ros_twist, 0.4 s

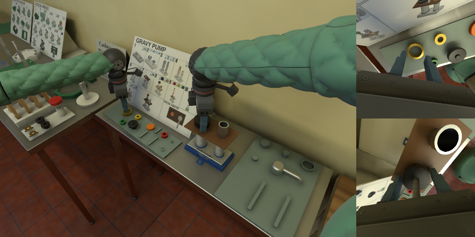R 839 -346 142, 0 0 -100, -98 -18 0, 64. L 986 -7 58, 0 0 -100, -91 -42 0, 40. Base. Camera 310 -368 637, 72 14 -68, 16 -99 -3

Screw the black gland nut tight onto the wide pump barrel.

right_twist: {linear: {x: -0.001, y: 0.001, z: 0.002}, angular: {x: 0.00, y: 0.00, z: 2.10}}
right_gripper: {position: 0.064}
left_twist: {linear: {x: 0.000, y: 0.000, z: 0.000}, angular: {x: 0.00, y: 0.00, z: 0.00}}
left_gripper: {position: 0.040}
cmd_vel: {linear: {x: 0.000, y: 0.000}, angular: {z: 0.000}}
